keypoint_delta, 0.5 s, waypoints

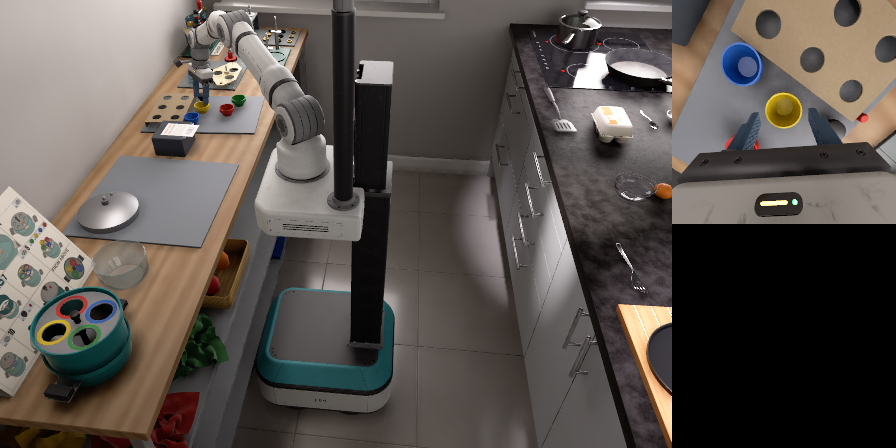R -529 1037 1939, -12 99 -11, -62 1 79, 66. Base. Camera 1106, -1 66 75, 100 1 0

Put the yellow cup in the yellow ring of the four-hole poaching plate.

R498526498 B500500500
